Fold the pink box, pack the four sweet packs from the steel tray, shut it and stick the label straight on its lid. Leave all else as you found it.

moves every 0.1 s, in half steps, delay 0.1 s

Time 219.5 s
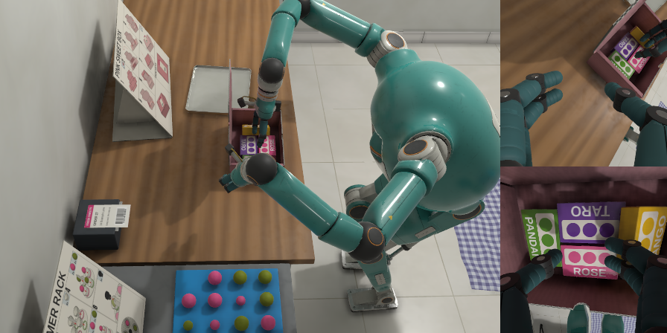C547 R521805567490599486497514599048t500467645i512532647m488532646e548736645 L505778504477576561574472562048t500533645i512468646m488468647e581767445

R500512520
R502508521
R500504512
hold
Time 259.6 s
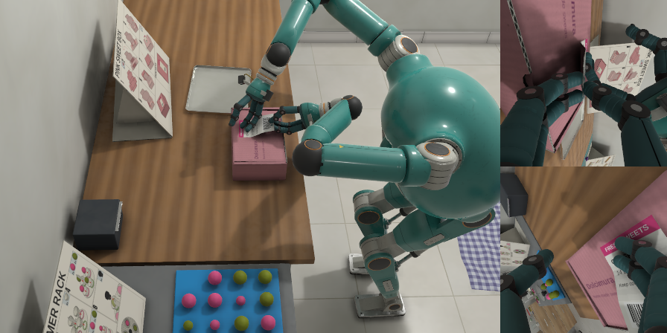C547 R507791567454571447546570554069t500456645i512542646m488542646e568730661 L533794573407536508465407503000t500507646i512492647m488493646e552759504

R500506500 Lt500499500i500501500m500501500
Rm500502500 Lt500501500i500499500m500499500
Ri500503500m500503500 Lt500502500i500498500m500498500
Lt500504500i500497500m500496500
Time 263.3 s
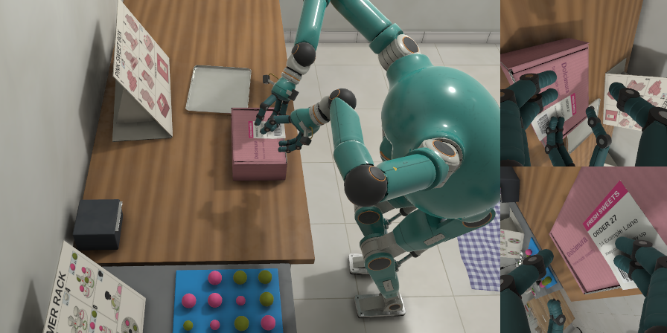C547 R526791568454571447546570554070t500456645i512543646m488543646e574728667 L531778539430570512429429504060t500538646i512462647m488462647e576731458

hold
R502498500
R505464503
R510428510
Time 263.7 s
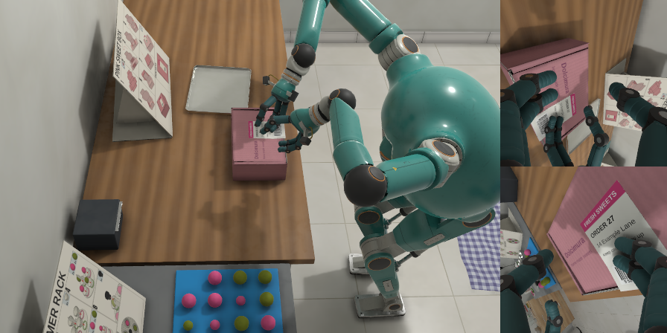C547 R527788568455572447546570555070t500456645i512543646m488543647e575727668 L531778539430570512429429504060t500538646i512462647m488462647e576731458

R517424536e543496541
R523442560e550520563
R525456579e561530572
R526460585 L500500500
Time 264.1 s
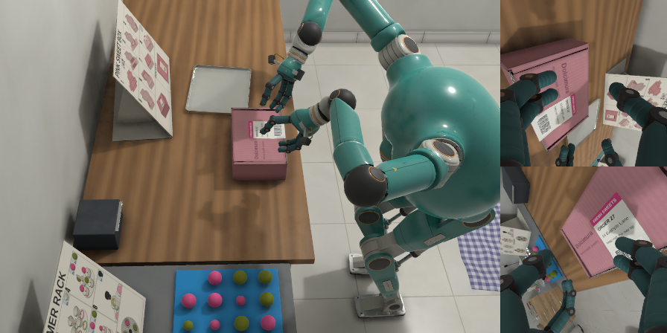C547 R531775580454571447546570554070t500456645i512543646m488543647e586729680 L531778539430570512430429504060t500538646i512462647m488462647e577731457

R527462587
R524464580
R515478548500500498500
R505494515
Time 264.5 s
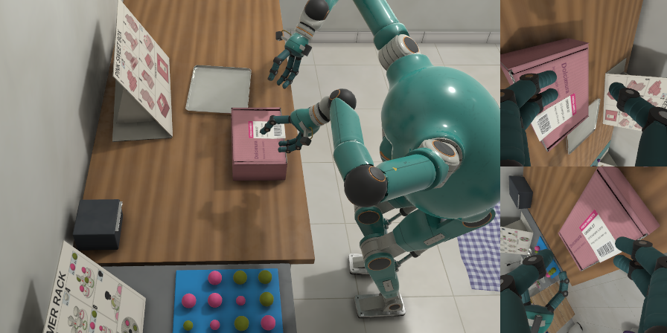C547 R536768596454571447546570554070t500456645i512543646m488543647e600734691 L531778540430570512430429504060t500538646i512462647m488462647e577731457

hold
R498500500
L503502507t500495500i500504500m500504500
L513514537497494504500t500488500i500512500m500512500
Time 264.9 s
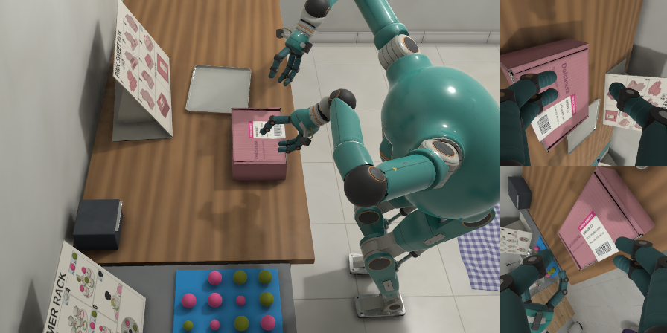C547 R536767596455571447546570554070t500456645i512543646m488543647e600734691 L531778540430570512430429504059t500538646i512462647m488462647e576731458

L523526568496490507500t500488500i500512500m500512500
L530530586496490509500t500487500i500512500m500512500
L531532586496488511500t500494500i500506500m500506500e446492636
L532534584495488513500t500495500i500505500m500506500e458496645
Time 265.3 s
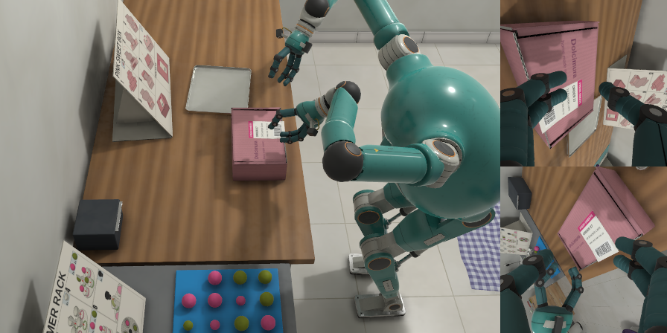C547 R536768596455572447546570555070t500456645i512543646m488543647e600734691 L537784556425566504434425501031t500524646i512475647m488476647e563730483

L532538582497488514500t500498499i500501500m500501500e472504645
L532544576499488514500t500494498i500503499m500504499e490498641
L528546565499490516500t500499500i500503500m500502500e502500629
L512550539t500497499m500503499e511496588
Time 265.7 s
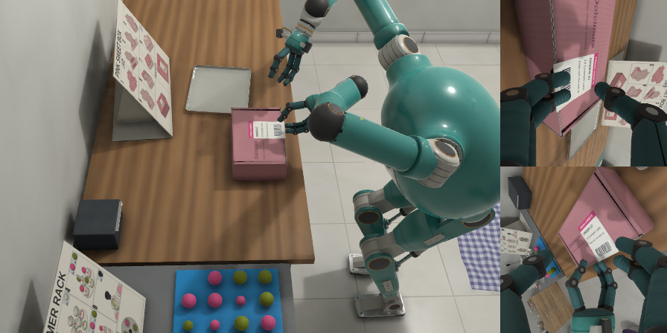C547 R536767596455571447546570554070t500456645i512543646m488543647e600734690 L543793573418557496443418497024t500520645i512478646m488479646e560730513

L497552514500498502500t500497499i500503499m500503499e507500544
L494532501t500501500i500501500m500501500e499508514
Le498506502
Lt500503501m500499501
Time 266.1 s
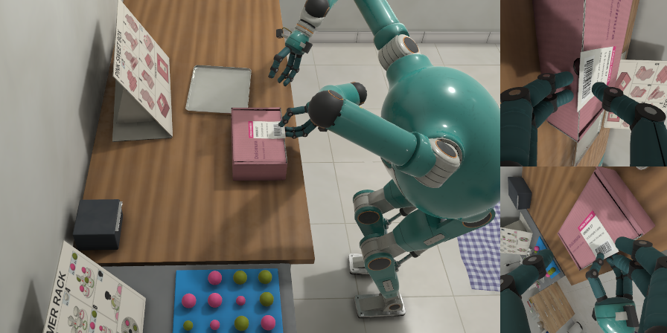C547 R536767596455571447546570554070t500456645i512543646m488543647e600734690 L543801574417556495444417497022t500520645i512480646m488480646e560731519

L500500500
hold
L494500499
L490498500
L492492500
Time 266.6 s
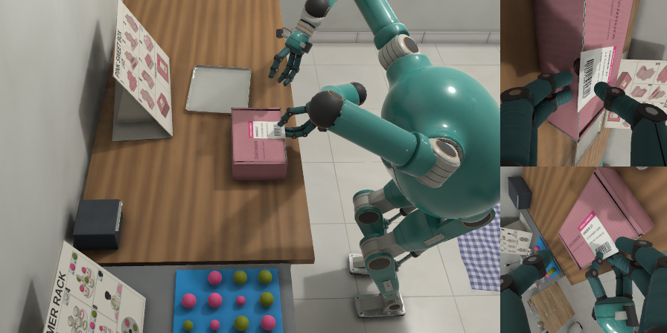C547 R536768596455571447546570554070t500456645i512543646m488543647e600734691 L542800574417556495444417497024t500521645i512480646m488480647e560731519

L498486500
L500482500
L500482500
L500484500
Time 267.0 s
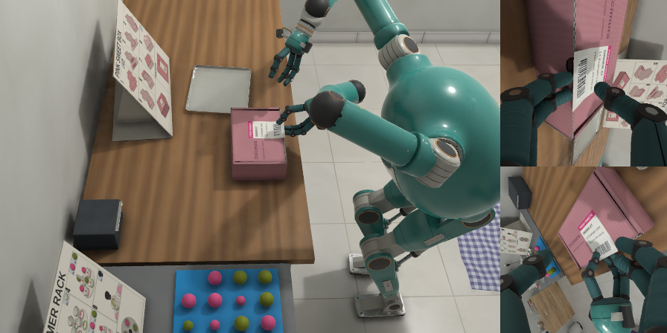C547 R536768596455571447546570554070t500456645i512543646m488543647e600734691 L541797574418556495444417497025t500521645i512480646m488479647e561729517

L498486500m500501499
L494490499
L490494500
L486494499
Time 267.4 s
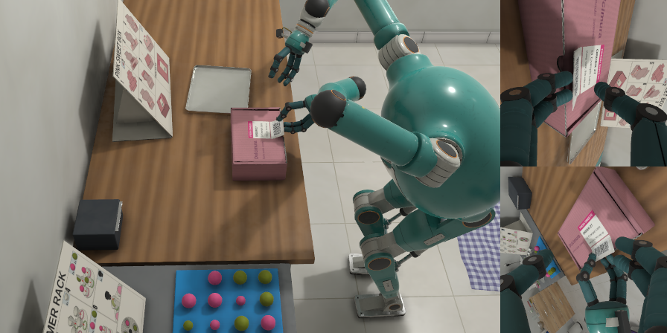C547 R536768596455571447546570554070t500456645i512543646m488543647e600734691 L541795574418556495444417497024t500521645i512480646m488480646e561728516

L484494499
L488498500
hold
L500500500
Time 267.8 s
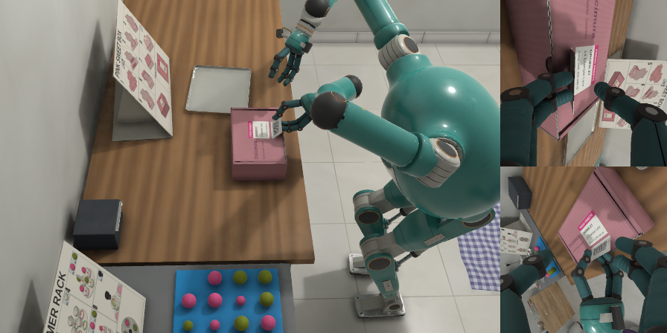C547 R536768596455571447546570554070t500456645i512543646m488543647e600734691 L538794574417556495444417497024t500521645i512480646m488480646e561728514

hold
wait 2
R486518489504510491500 L496500499500500488500
R469536480508522481500e440486463 L490500500501500474500e500496467
R462544474511526478500 L484502497502500468500
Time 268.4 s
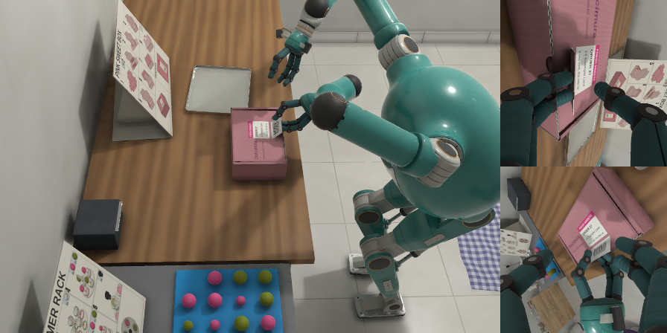C547 R534770595456575451552566553070t500456645i512543646m488543647e594732687 L537794574421561495439421497024t500521645i512480646m488480646e561727511

R464544476513526478500 L488500500502500470500t500498500i500503500m500502500
R464542476512526480500 L496500501500500482500t500495498i500504499m500503499
R464542476512528482500 L502502502t500497500i500503500m500502500
R466544477512528482500 L504504501500500498500t500500501i500501500m500499500
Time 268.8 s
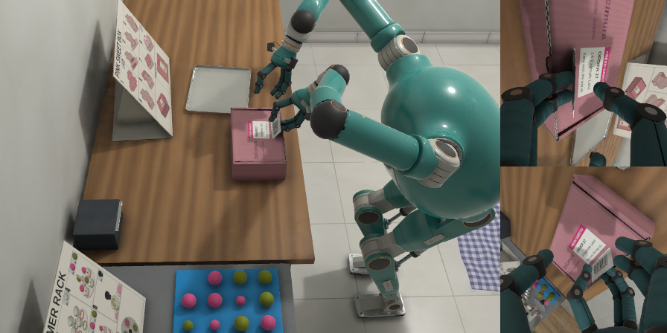C547 R526780590460585466572552546070t500456645i512543646m488543647e580729674 L536794574433574496426433496019t500518644i512482646m488482646e560728507

R470542478511526484500 L504504499t500496499i500504499m500503499
R477540483510518490500 L504504499t500498501i500502501m500502501
R486540491507512495500e477500471 L504504501t500496500i500504500m500503501
R495540497e488504487 L504504501t500497501i500503501m500502501
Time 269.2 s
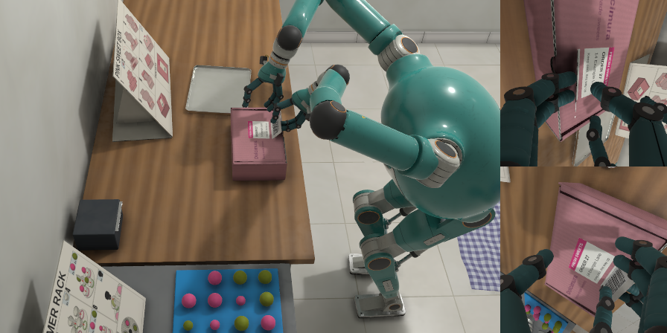C547 R520790586465592480584540537070t500456645i512543646m488543647e571729664 L537795574434575496425433496015t500516645i512485646m488483646e560728507

R498536500e493508496 L504504501t500495500i500505500m500504500
R500522500 L504504501t500495500i500505500m500505500
Ri500501501 L504504501t500495500i500505500m500505500
Lt500495500i500505500m500505500
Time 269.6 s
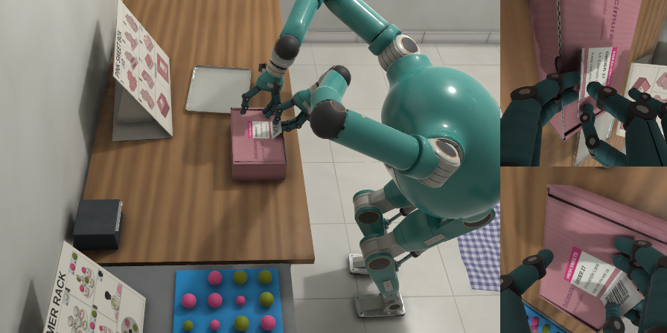C547 R520794586465592481585539536068t500456645i512541646m488541646e570729663 L538796574433575496426433496005t500511645i512490647m488487647e560729507

Lt500495500i500505500m500505500
Ri500503502m500503501 Li500505500m500505500
Lt500501500i500501500m500505500
Ri500504502m500504501 Lt500493497i500506497m500505498
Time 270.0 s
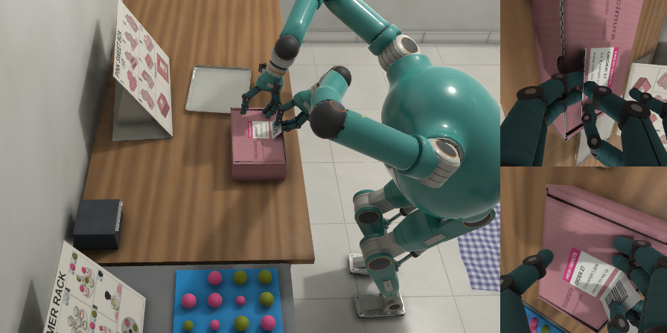C547 R520794586466592482585539536068t500456645i512541646m488541646e570729663 L538796574433575496426433496000t500507646i512493648m488492647e560729507

Lt500484491i500512493m500510494
R498512500i500505501 Lt500476486i500518491m500515492
Rm500505500 Lm500515492
Ri500505501 L498498500
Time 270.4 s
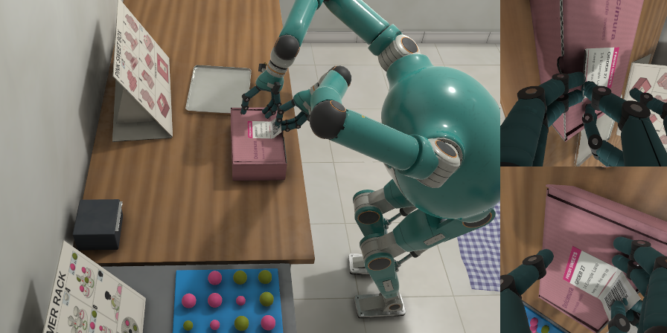C547 R519794586466592482585539536068t500456645i512541646m488541647e570729663 L538796574434575496426433496000t500506645i512494646m488494646e560729507

Ri500506501 L494494499i500518491
Rm500505500 L492490500
Rm500505500 L490488500
L490486500
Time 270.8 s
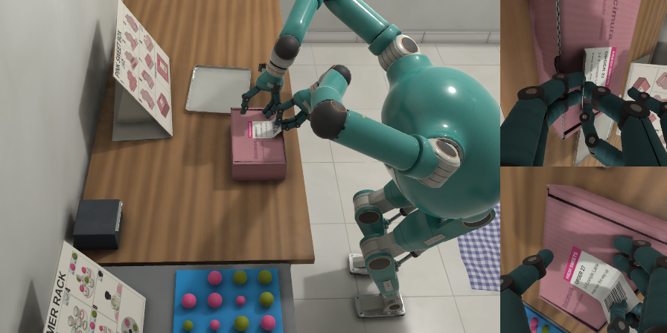C547 R519794586465592482585539536069t500456645i512542646m488542647e570729663 L537795574434575496425434496000t500506645i512494646m488493646e560728507

Ri500507501m500506500
hold
L498502500
hold
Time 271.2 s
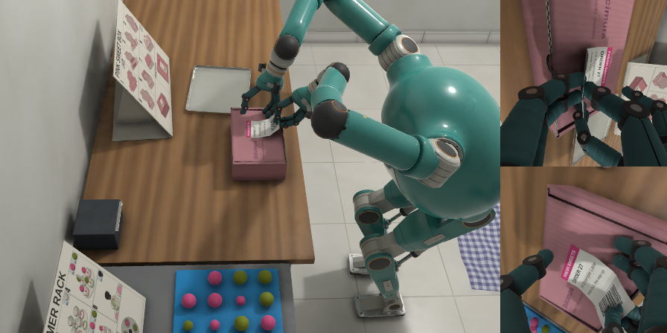C547 R519794586465592482585539536069t500456645i512542646m488542647e570729663 L536793574433575496426433496000t500506645i512495646m488493646e561728506

R500510500i500507502 L498498500500500502500
R500498502m500506500 L492488498499498514500
R497486504496496501500i500508501 L486478499499498524500
R493478503493490505500m500501500 L486476499498496528500
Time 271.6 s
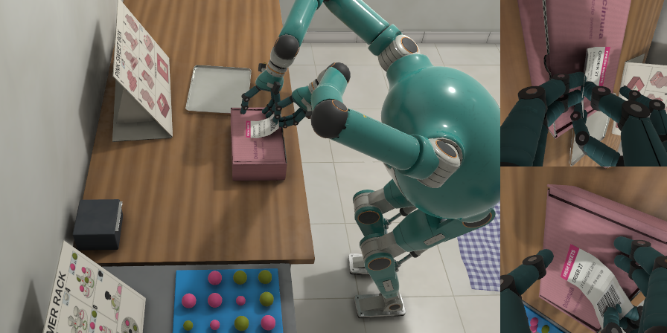C547 R519793586466592481585539536072t500456645i512545648m488547647e571729664 L535791574428570495430428495000t500506645i512495646m488493646e561726508

R489474502492484511500i500500499m500497500 L488484500498496530500
R486478499489480514500i500495499m500496500 L490500500498496528500e505496534
R482482498489476516500m500496500 L492518500499496526500
R482482500489476516500 L496528501498496518500
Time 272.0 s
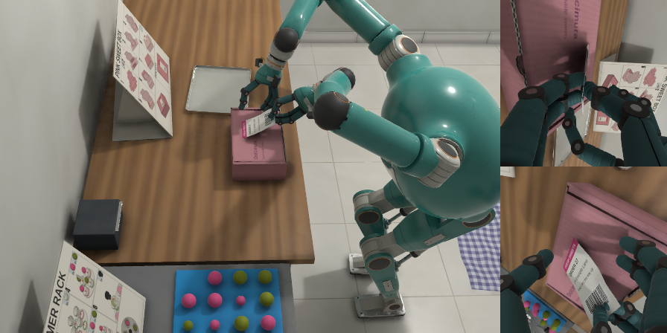C547 R516788585462587470576548544072t500456645i512546647m488545647e574731669 L532789574415553492447415495000t500506645i512495646m488493646e562726515

R482482500489476516500i500498500 L500530500498498510500
R482484498490476518500 L502520500
R482482498490476520500 L502508500i500516492m500516492
R482484498490478520500
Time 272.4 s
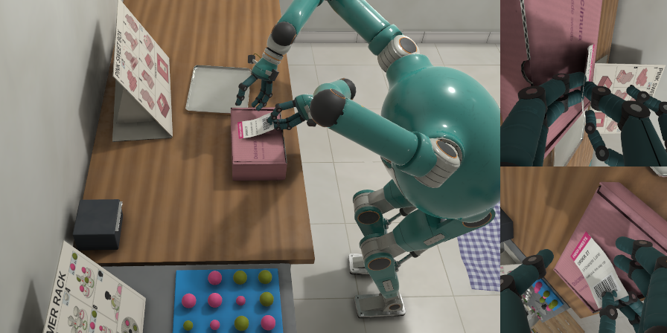C547 R512784585457579456560561552070t500456645i512543647m488543647e577735674 L532794574412547490454412495000t500506645i512495646m488493646e561729518

R482484498490480518500
R490490500494488511500
hold
hold
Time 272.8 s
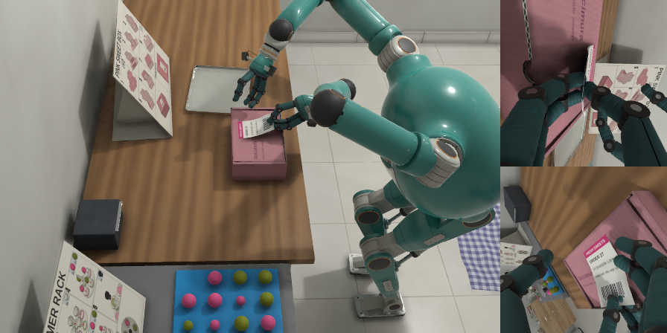C547 R509781585454571447546570554070t500456645i512543647m488543647e578737677 L532794574412547490453412495000t500506645i512495646m488493646e561729518

hold
hold
hold
R500502498
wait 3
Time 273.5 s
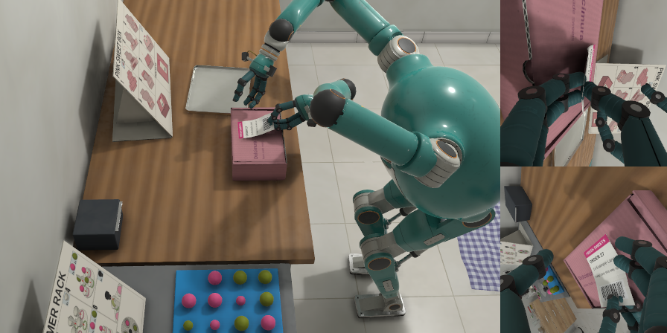C547 R509781584454571447547570554070t500456645i512543647m488543647e578737677 L532794574412547490453412495000t500506645i512495646m488493646e561729518

R493512462e475494472
R485524423e450492443
R483530411e446498436
R487532424500498502500e455502442
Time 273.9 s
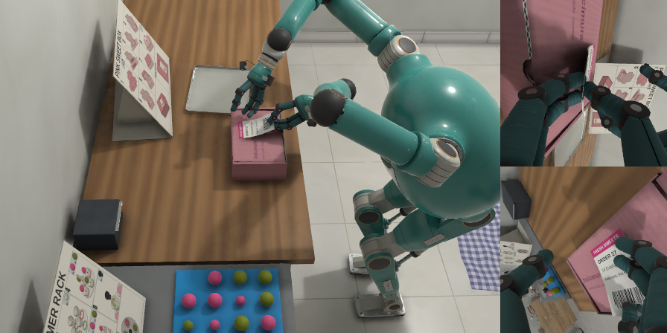C547 R507786571455572447547570554070t500456645i512543647m488543647e570736667 L532794574412547490453412495000t500506645i512495646m488493646e561729518

R492534458
R497534487
R500524500
hold
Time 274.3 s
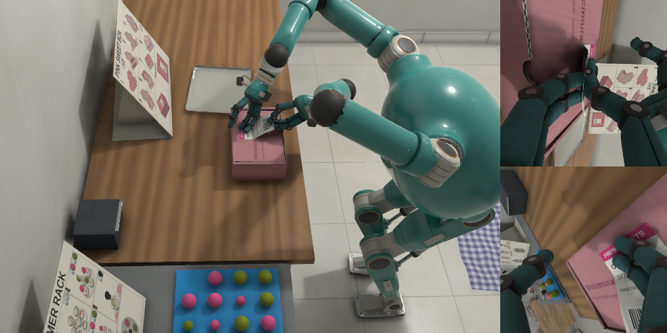C547 R506791566454571446545570555067t500456645i512540646m488540646e566738663 L532794574412547490453412495000t500506645i512494646m488494646e561729518

Ri500504500
Rm500505501
Ri500506500m500506501
Rm500507501
Ri500507501
Ri500508501m500508501
R500508500
R500496500i500508500m500509500
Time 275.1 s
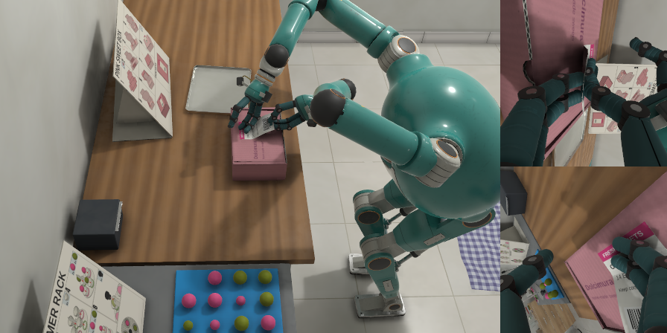C547 R506791566455571446545570555067t500456645i512541647m488540647e566737663 L532794574412547490453412495000t500506645i512494646m488494646e561729518

R502482500i500509500m500509500
R506478501
R510480502i500499500m500500501
R508490502i500496500m500496500
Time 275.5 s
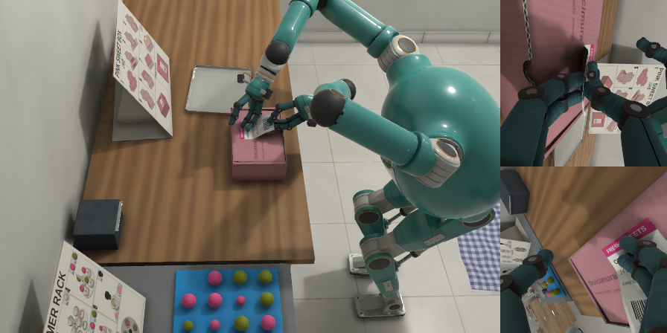C547 R507787566455571446546570555075t500456645i512548647m488548647e567736663 L532794574412547490453412495000t500505645i512494646m488493646e561729518

Ri500495500m500495500
hold
Ri500498500m500498500
R500502500
R496508499 L498502502
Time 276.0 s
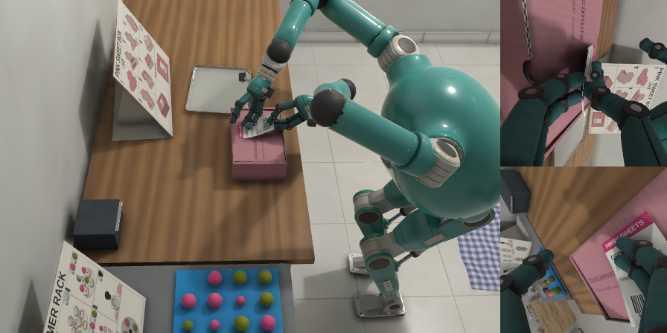C547 R508787566455571446546570554070t500456645i512544647m488544647e567736663 L532794574412547490453412495000t500505645i512494646m488493646e561729518

R494516501 L496502501500502500500
R496526501 L496502501
R500532500
R500522500
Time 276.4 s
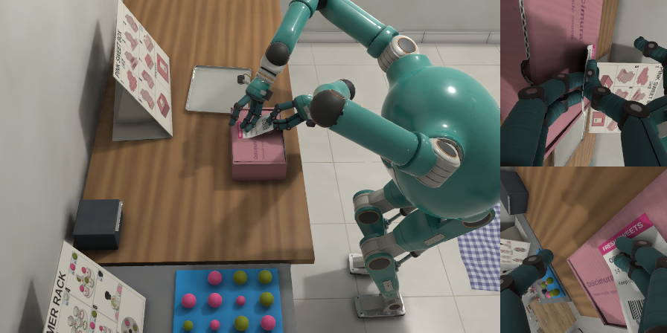C547 R507791566455571446545571554069t500456645i512542647m488542647e566738663 L531794574412547491453412495000t500505645i512494646m488494646e561729518

Lt500484491i500513494m500512494
Ri500504500m500505500 Lt500494497i500505498m500504498
Ri500505501m500506500 Lt500501500i500499500m500499500
Ri500506501m500507500 Lt500502500i500498500m500498500
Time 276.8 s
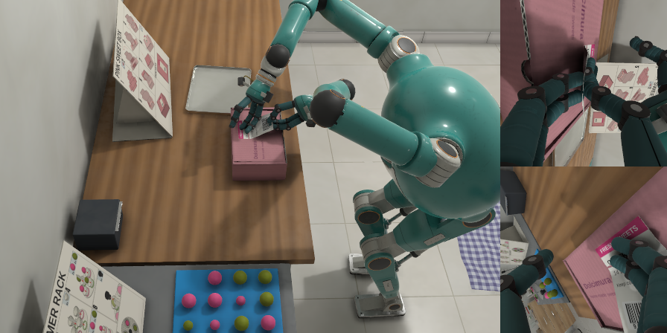C547 R507791566455571446546570555066t500456645i512539646m488539646e566738663 L531794574412547491453412495000t500506645i512494647m488493646e561729518

Ri500507501m500508500 Lt500503500i500497500m500497500
Ri500508501m500509500 Lt500504500i500496500m500496500
Ri500509501 Lt500508500i500491500m500492500
Rm500510500 Lt500508500i500490500
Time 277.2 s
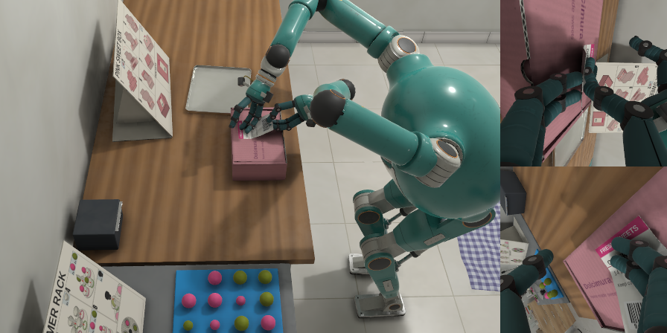C547 R507791566455571446546570555066t500456645i512539646m488539646e566738663 L531794574412547491453412495003t500510645i512490647m488489646e561729518

Ri500510501m500510500 Li500491499
Ri500510501m500511500
Ri500511500
Rm500511500 Li500498500
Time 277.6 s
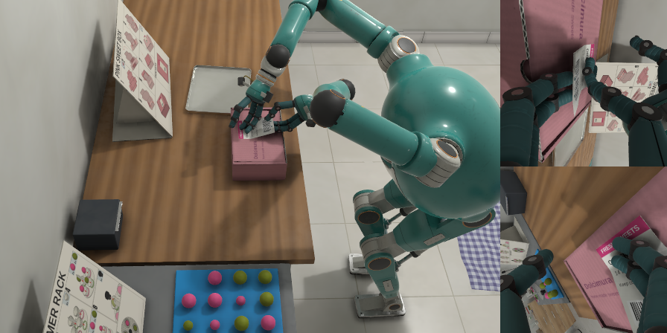C547 R507791566454571446545570555067t500456645i512540646m488541646e566738663 L531794574412547491453412496018t500517645i512481646m488482647e561729518

Ri500512500m500511500 Lm500501500
R500516502m500511501 Li500499501
Ri500512501m500512501 Li500500501
Li500501501m500502500
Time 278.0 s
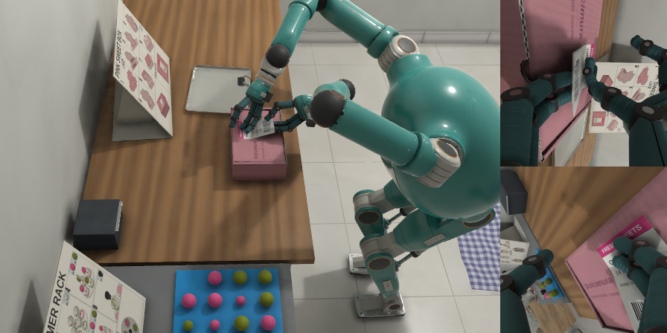C547 R507791566454571446545571555068t500456645i512541646m488542646e566738663 L531794574412547491453412496019t500517645i512481646m488481647e561729518

hold
Ri500512500m500512500 Li500501500
Li500501500
Ri500513500 Li500501500
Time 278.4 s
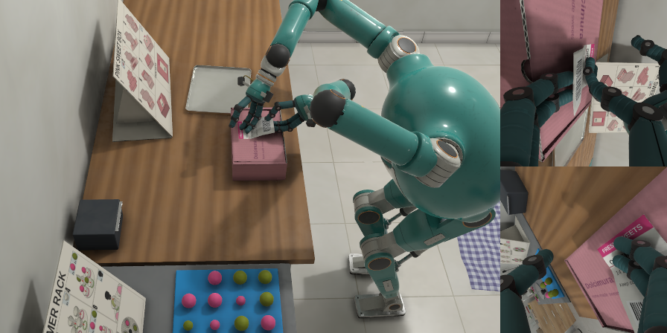C547 R507791566454571446545571555069t500456645i512542647m488542647e566738663 L531794574412547491453412495017t500517645i512483647m488483647e561729518

hold
Rm500513500 L508498500
L524496501i500501500
Ri500513500 L537490499500500498500
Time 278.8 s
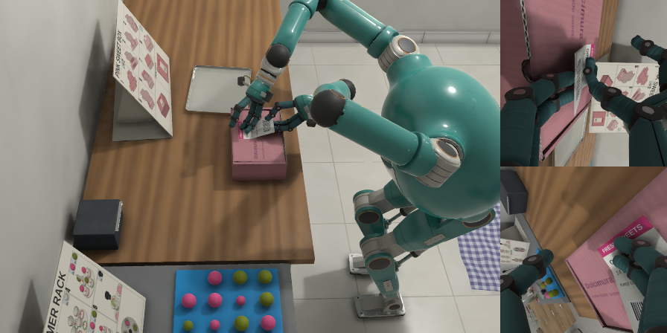C547 R507791566455571446545571555069t500456645i512542647m488542647e566738663 L532794574412547491454412495018t500517645i512482648m488482647e561729519

L544482497m500502499
L534470482502500492500i500503499m500503499
Ri500512499 L516452460501500484500i500503498e513458435
L496450438500500480500t500509500i500493498m500493499e516458401
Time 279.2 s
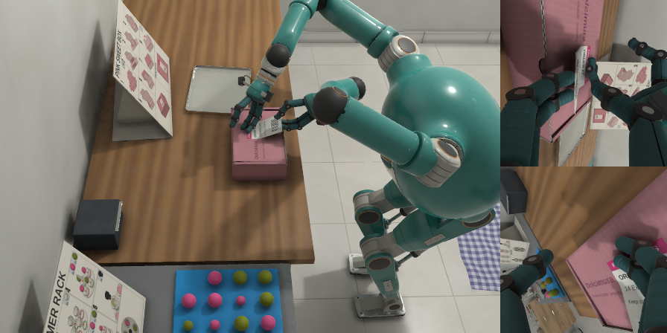C547 R507790566455571446545571554070t500456645i512543647m488543647e566738663 L539789571414551492450414495017t500517645i512484648m488483647e563723512

Re498500498 L481460425500500478500t500517500i500483498m500483499e516476383
L470472418502498480500t500521500i500478499m500478500e517490377
L466478416502498480500i500475498m500484500
L464482415500500480500t500508500i500479498
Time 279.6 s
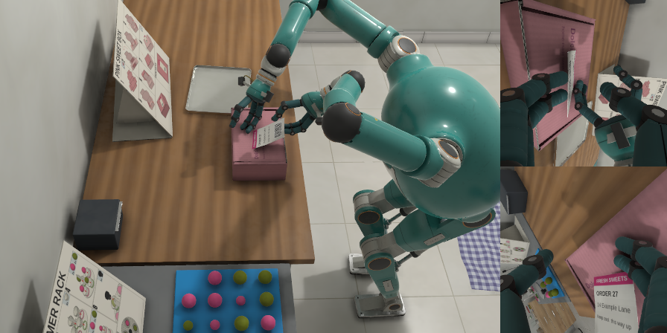C547 R507790566455571446545571554070t500456645i512544647m488544647e566737663 L536781555423563492437422494049t500534645i512468646m488467646e567720486

L462480415500500482500i500485499
L471484433501498486500
Rm500511499 L486494469i500498501
Ri500511500 Li500502501
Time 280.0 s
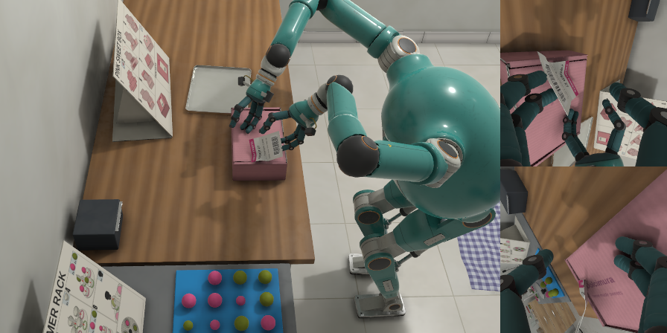C547 R507790566455571446545570555070t500456645i512544647m488544647e566737663 L529777539431572492428431493065t500539645i512451644m488462646e573723469

Li500505501
Li500507501
Rm500510500 Li500507501
Li500507501
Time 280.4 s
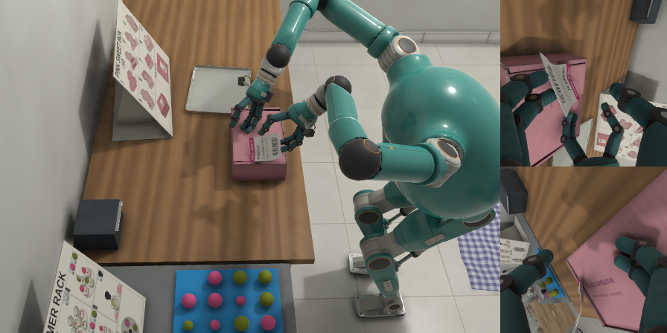C547 R507791566455571446545571554070t500456645i512543646m488544646e566737663 L529777539431572492428431493063t500539645i512455646m488462646e573723470

L496502501i500506501
Li500505501
Ri500511500 Li500504501
hold
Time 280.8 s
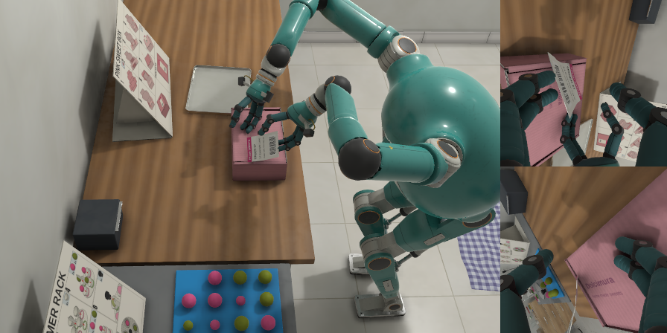C547 R507791566455571446545571554070t500456645i512543646m488543646e566737663 L529777539431572492429430493060t500539645i512462647m488462646e573723470

hold
hold
R497504504 L497498504e504492503
R500488510 L499496506i500499500
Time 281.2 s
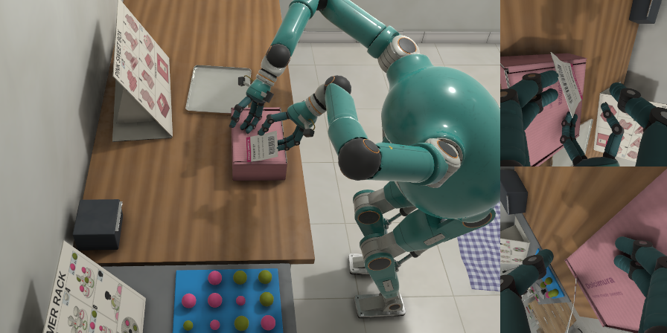C547 R507791566455571446545570555070t500456645i512543646m488544646e566737663 L529777539431572492428430493059t500539645i512464647m488462646e573722470

R508476532m500508500 L499496514
R515470556i500504500m500501500 L500496522
R522470572500500500500i500493500m500493500 L499498536i500498499
R524472580i500491500m500492500 L498500549
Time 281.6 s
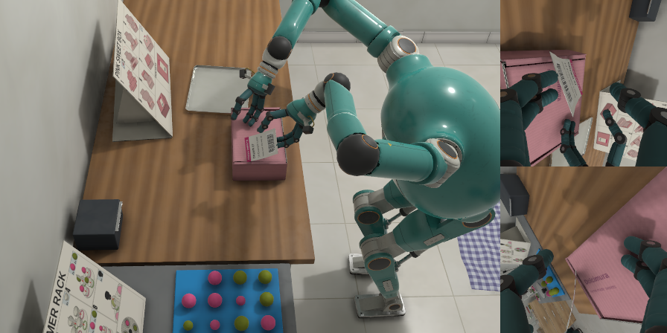C547 R509785574455571446546570554079t500456645i512553647m488551647e573736672 L529776543431572492428431493059t500539645i512463647m488462646e571721475

R524474584i500491500m500493500 L497502555
R523476576e561500553 L497504555i500499500e485492556
R515486546 L497504555i500499500
R505494515 L497502553
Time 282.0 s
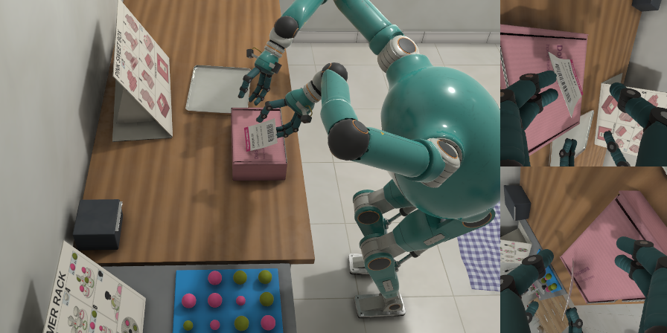C547 R514780591454571447546570554071t500456645i512544647m488544647e585736683 L528777555431572492428431493060t500539645i512462646m488462646e567720487

L496504552
L496504548
L498502530
L500500510
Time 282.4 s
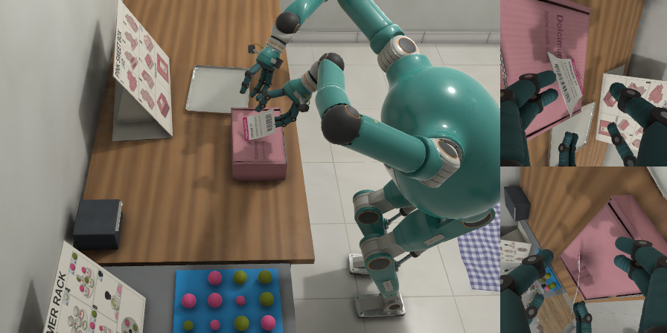C547 R515780592455571447546570555070t500456645i512543647m488544647e585737683 L527777565431572492428431493060t500539645i512461646m488462646e565721497

hold
hold
hold
hold
